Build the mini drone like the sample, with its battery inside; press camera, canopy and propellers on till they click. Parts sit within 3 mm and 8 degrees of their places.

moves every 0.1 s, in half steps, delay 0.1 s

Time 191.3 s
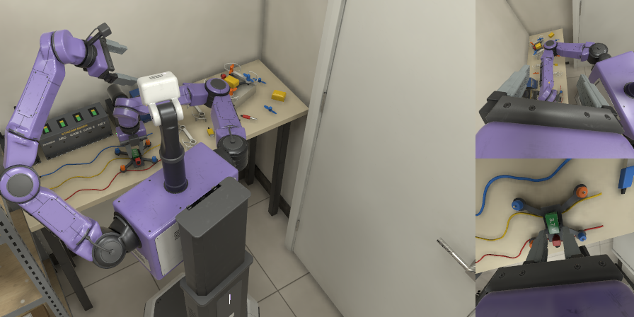C549 R417819534500600501592500538032e490780572 L433704512559563551535536414094e376724425

R498516507
R499514501
R500510500
hold
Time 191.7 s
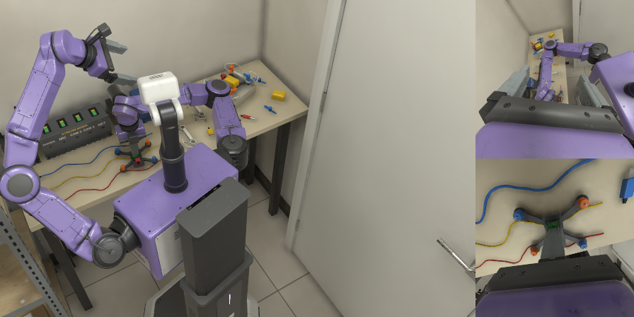C549 R416821536500600500593500538000e490781572 L433704512559563551535537414094e376724425

hold
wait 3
R500512500
R500518500
R500522500
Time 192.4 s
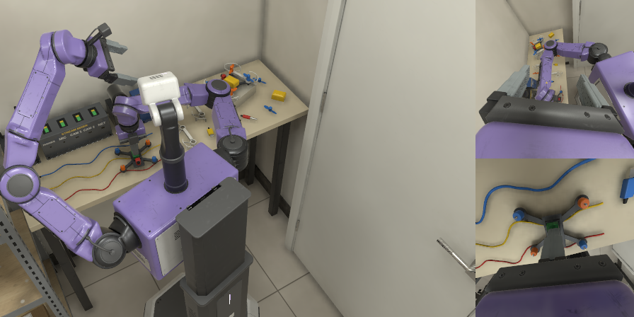C549 R416821536500600500593500538000e490782572 L433704511559563551535537414094e376724425

R500522500
hold
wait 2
R500514500
R500504500
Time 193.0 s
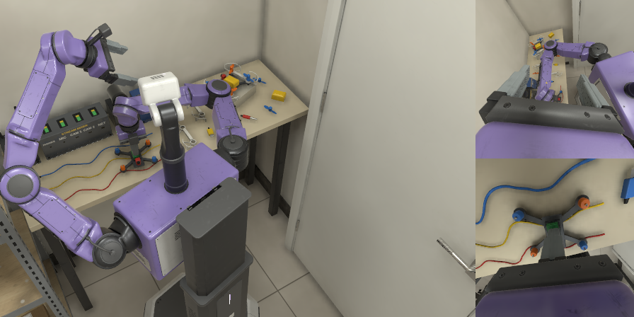C549 R416821536500600500593500538000e490782572 L433704511559563551535537414094e376724425

R500488500
R503470503500500500540
R516452523506498503540
R536442548513496505540
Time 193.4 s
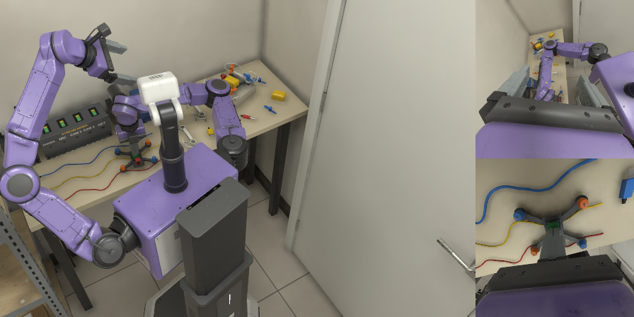C549 R417818536500600500592500538031e491779572 L433704512559563551535536414094e376724425

R559452579521496508511
R577468604526494511500
R586482617528494512500
R591492623529494514500
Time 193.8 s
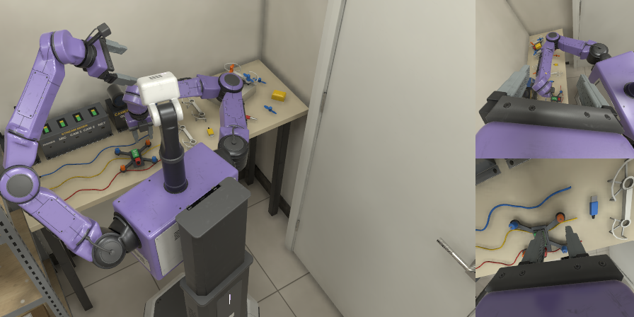C549 R427812551494599512591500541042e507775574 L433704512559563551535536414094e376724425

R591498623531494513500
R591502623532494514500
R590504624532492514500
R590508624532494514500
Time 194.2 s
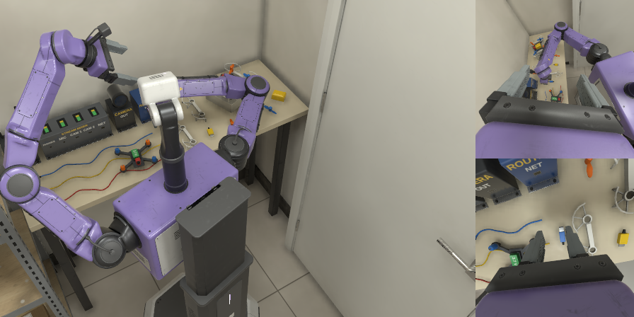C549 R441812570485595528590501544042e530776569 L433704512559563551535536414094e376724425

R590512621529494514500
R589516620529494514500
R587518615529494514500
R582520609529494514500
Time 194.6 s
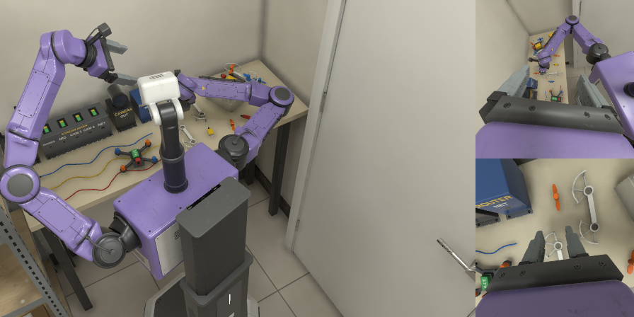C549 R455814589477588542588500548042e550780558 L433704512559563551535536414094e376724425

R570522593525496512500
R556522576519496509500e556504443 Le501500499
R540518555514498506500
R527512538510498505500
